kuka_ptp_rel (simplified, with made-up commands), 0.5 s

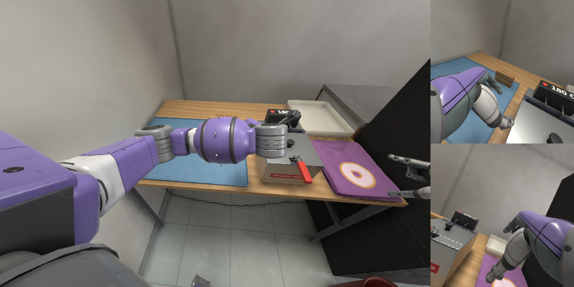R joints 80 80 -95 94 42 17 48, 527 -334 255, 53 40 -74, 73 22 65, 64, tips 15 -8 124, 15 99 126, 6 44 75, -10 40 66. L joints 69 24 -71 110 7 -107 144, 533 60 261, 64 -28 -72, -40 -91 0, 37, tips 15 -11 124, 15 -83 126, 6 -43 74, -10 -41 65. Torso joints 525. Base. Head 26 45. Camera 95 35 613, 64 30 -71, 43 -90 0

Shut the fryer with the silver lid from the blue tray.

R: PTP_REL {A1 0.12, A2 0.09, A3 0.04, A4 0.13, A5 -0.04, A6 -0.06, A7 0.04}
R: GRIP(64.2)
L: PTP_REL {A1 -1.08, A2 6.48, A3 1.66, A4 8.56, A5 1.44, A6 -2.36, A7 0.09}
